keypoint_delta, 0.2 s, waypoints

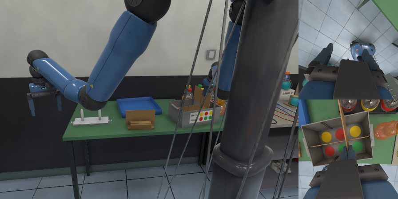R 401 431 1294, -14 91 39, 94 -1 35, 6. L -444 361 796, 0 100 0, 82 0 57, 94. Base. Camera 636, 1 35 94, 100 -3 0

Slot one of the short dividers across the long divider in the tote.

R498507506508503495497503491 L500500500 B500500500
